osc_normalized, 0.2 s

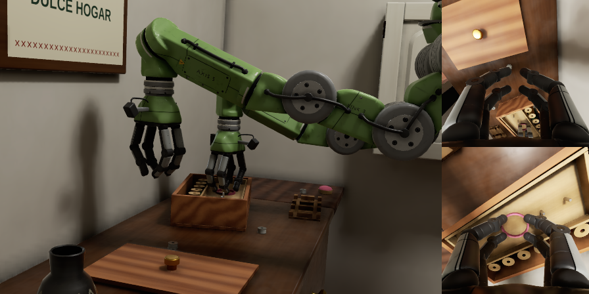R 589 -74 76, 0 0 -100, 30 95 0, 26, tips 19 -20 146, 18 22 146, -18 23 146, -18 -24 147. L 639 246 169, 0 0 -100, 96 -29 0, 13, tips 18 14 146, 18 -15 146, -18 -15 146, -18 14 147. Base. Camera 213 1164 359, 30 -94 -14, -95 -31 5

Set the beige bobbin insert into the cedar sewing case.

[-0.001, -0.001, -0.032, 0.000, 0.000, 0.000, 0.81, 0.000, 0.000, 0.000, 0.000, 0.000, 0.000, 0.000, 0.000, 0.000, 0.000, 0.000, 0.000, 0.000, 0.000, 0.000, 0.000, 0.000, 0.000, 0.80, 0.000, 0.000, 0.000, 0.000, 0.000, 0.000, 0.000, 0.000, 0.000, 0.000, 0.000, 0.000, 0.000, 0.000, 0.000]
